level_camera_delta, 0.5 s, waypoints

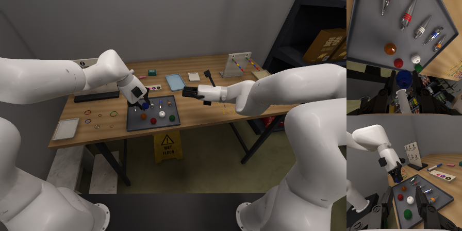R 70 463 564, -99 3 17, 17 34 92, 47. L -148 521 540, 38 93 1, 69 -29 66, 33. Camera 644, 0 75 66, 100 0 0

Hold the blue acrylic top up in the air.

R484500502500500500500 L590460535513522405467
